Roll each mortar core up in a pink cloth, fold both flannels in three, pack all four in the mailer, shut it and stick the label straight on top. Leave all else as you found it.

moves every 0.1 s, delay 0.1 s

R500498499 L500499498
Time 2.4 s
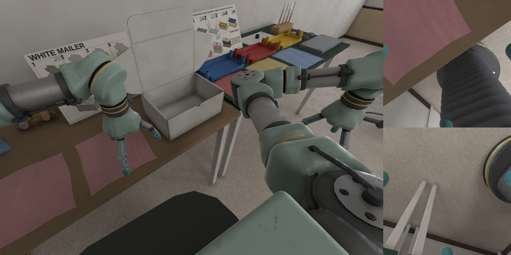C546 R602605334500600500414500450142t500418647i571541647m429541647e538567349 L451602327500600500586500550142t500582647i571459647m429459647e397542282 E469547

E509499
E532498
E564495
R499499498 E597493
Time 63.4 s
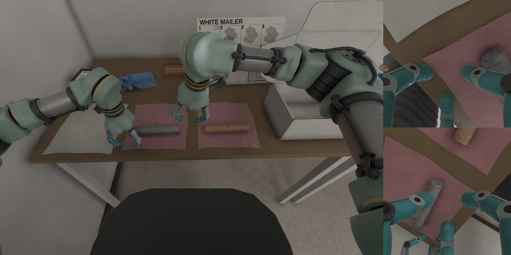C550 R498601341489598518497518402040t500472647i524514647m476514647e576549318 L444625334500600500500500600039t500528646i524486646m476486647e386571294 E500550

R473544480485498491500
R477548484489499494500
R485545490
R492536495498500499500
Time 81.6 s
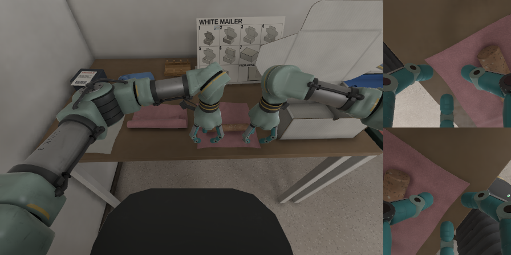C550 R558623336499600500500500400039t500472646i524514647m476514647e617563296 L514623336500600500500500600040t500528646i524486647m476486646e446569319 E500550

hold
hold
hold
hold
hold
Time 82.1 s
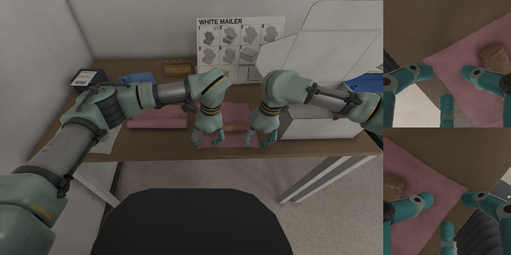C550 R559625335499600500500500400039t500472646i524514647m476514647e617564295 L515625336500600500500500600040t500528646i524486647m476486646e447571318 E500550

R498498500 L498499499
R497498501 L497499500
hold
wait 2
R499501499 L499500498
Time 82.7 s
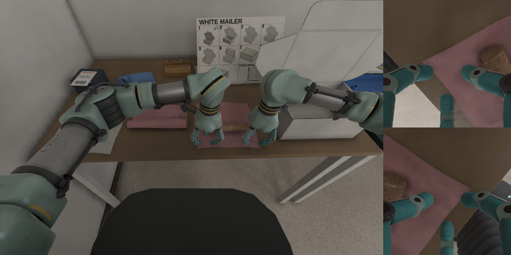C550 R559625336500600500500500400039t500472646i524514647m476514647e616564296 L514625336500600500500500600040t500528646i524486647m476486646e446571318 E500550

R499503499 L499502498
R499505499 L498505498
R499506499 L498507499
R499507499 L498507499
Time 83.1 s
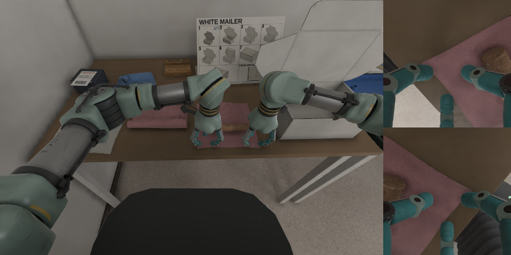C550 R559627336500600500500500400039t500472646i524514647m476514647e616565295 L514627336500600500500500600040t500528646i524486647m476486646e446571318 E500550

R499506499 L499507499
R499504499 L499505499
R499503499 L499504498
R499502499 L500502499
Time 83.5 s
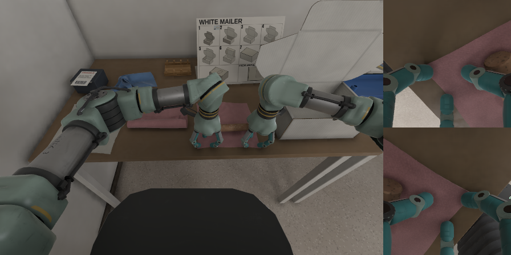C550 R558629336499600500500500400039t500472646i524514647m476514647e616567295 L514629336500600500500500600040t500528646i524486647m476486646e446573318 E500550

R499502499 L499501499
hold
L499500499
Li501500500
hold
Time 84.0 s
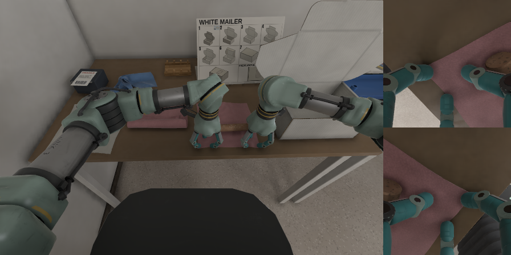C550 R558630336499600500500500400039t500472646i524514646m476514646e616567296 L514630336500600500500500600039t500528646i524486646m476486646e446574318 E500550

hold
Rt500505500i496498500m504498500 L499499500t500495500i496502500m503502500
R499501501 L499499502
R499501502t500505500m504498500 L499499503t500495500
R500501503t500505500i497498500m504498500 L500499503t500495500i496502500m504502500
R500500503t500504500i497498500m504498500 L499499503t500495500i497502500
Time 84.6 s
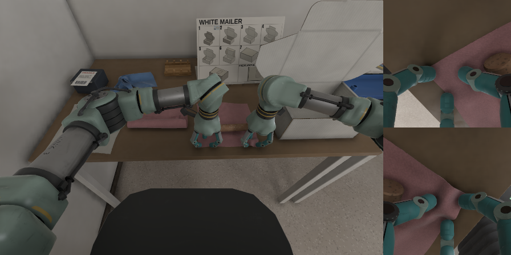C550 R558630337499600500500500400031t500477646i520512646m479512646e616567296 L514630337500600500500500600032t500523646i520488646m478487646e446574318 E500550

R500500503t500504500m504498500 L499499503t500495500i497502500m504502500
R500501503t500504500i497498500m504497500 L499500503t500495500i497502500m504502500
R500501503t500504500i497498500m504497500 L499500503t500495500i497502500m505502500
R500501503t500504500i497498501m505497500 L498500503t500495500i496502500m505503500
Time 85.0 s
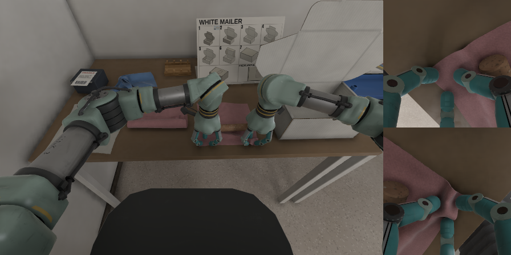C550 R558630338499600500500500400023t500482646i517510646m481511647e615567296 L514630338500600500500500600024t500517647i517490646m479488647e447573318 E500550

R501501503t500504500i497498500m501500499 L498500504t500495500i496502500m506503499
R501501503t500504500i496498500 L498500504t500495500i496502500m502500499
R501501503t500504500i496497500m500501500 L498501503t500495500i496503500
Rt500504500 Lt500495500i496503500
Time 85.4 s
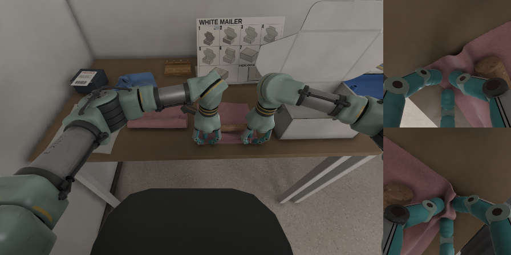C550 R558630340499600500500500400016t500488646i513508646m481510647e615567297 L514630339500600500500500600015t500510647i513492646m481490647e447573318 E500550

Rt500504500i497498500m501501500 L499500500t500495500i496503500
Rt500504500i496498500 Lt500495500i496502500m501500500
Rt500504500i496498500 Lt500495500i496503500
Rt500505500i496498500 Lt500495500i495503500
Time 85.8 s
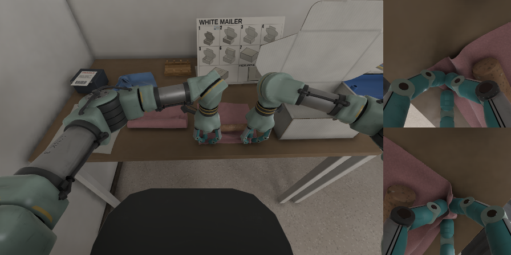C550 R558630340499600500500500400011t500492646i509505646m481511647e614567297 L514630340500600500500500600008t500505647i508495647m481489647e447573318 E500550

Rt500505500i500499500 Li495503500
Rt500505497i494496497m505497498 Lt500497499i494504499
Rt500513492i484489489m516490492 Li493505498
Rt500520487i475484481m524486486 Lt500489493i487509491m510506495
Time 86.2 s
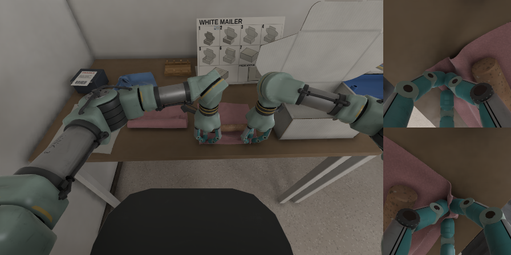C550 R559630340499600500500500400009t500494648i509507647m483511646e614567297 L514630340500600500500500600007t500504649i507495649m482489647e447573318 E500550

Rt500522485i473482478m522487485 L499502499t500480488i478514483m520512489
Rt500522486i473482479m518489488 Lt500475483i471518475m525515484
R498501498 L501501498m518510488
L503501497i473520476m515509489
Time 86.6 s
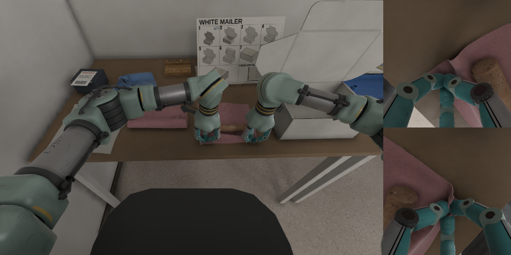C550 R559630340499600500500500400001t500495646i507507646m491506643e614567297 L514630340500600500500500600000t500501647i505493648m492495642e447573318 E500550

R497501498 L504501497
L504501497
R497501499 L504501497
R497501499 L504501497
